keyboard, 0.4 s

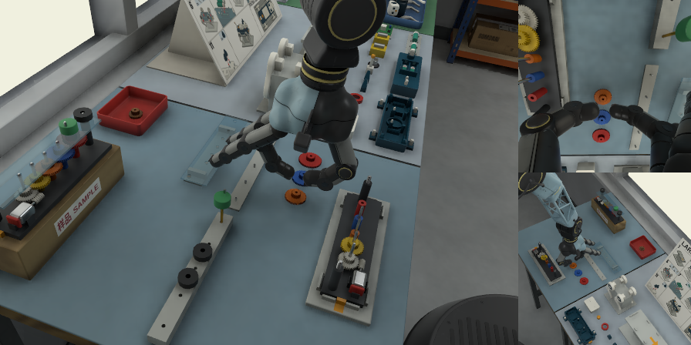R 98 460 513, -4 100 1, -95 -4 32, 14, tips 0 -20 158, 30 125 157, 0 17 160, -30 120 161. Camera 502, 5 66 75, 100 -8 0

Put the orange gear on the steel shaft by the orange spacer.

> f5
